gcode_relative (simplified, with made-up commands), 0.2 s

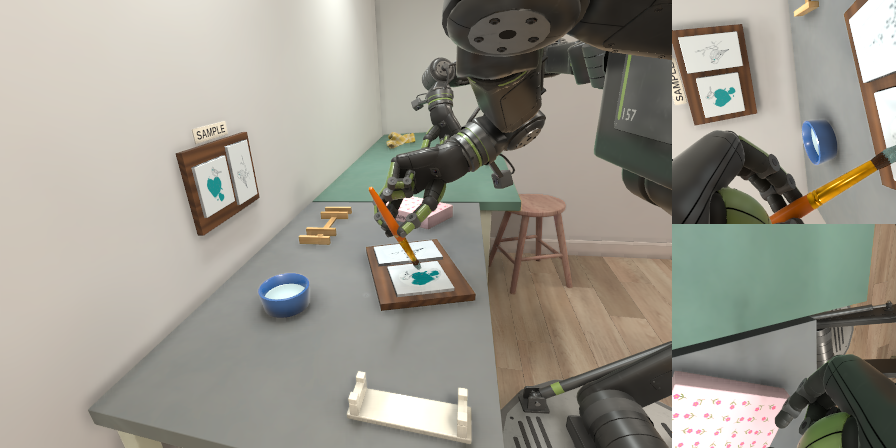R 362 -342 119, 50 64 -59, -71 -8 -70, 8, tips 15 30 125, 16 63 125, 7 44 75, -10 40 66, -22 39 59. L 442 74 130, 43 70 -57, -85 52 0, 8, tips 15 -35 124, 23 -57 125, 6 -58 125, -10 -43 56, -22 -42 51. Base. Camera 433 568 341, 18 -91 -38, -98 -15 -11

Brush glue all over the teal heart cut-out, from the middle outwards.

T2 G91 G1 X-0.1 Y0.3 Z-3.4 A0.0 B0.0 C0.0 S0.0
T2 M100 (thumb) -1.0 0.7 0.1
T2 M100 (middle) -0.2 -0.6 1.3
